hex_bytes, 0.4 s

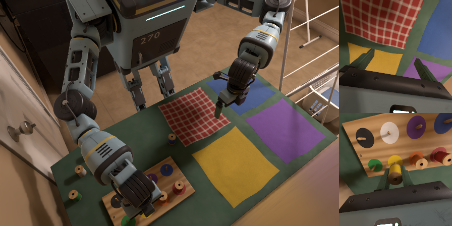R -79 771 170, 1 100 0, 80 -1 60, 29. L 240 721 537, 0 100 0, 82 0 57, 110. Base. Camera 1645, 0 81 58, 100 0 0

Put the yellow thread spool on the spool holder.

7F37F780580F8047FDC37800800800800800800000800800800
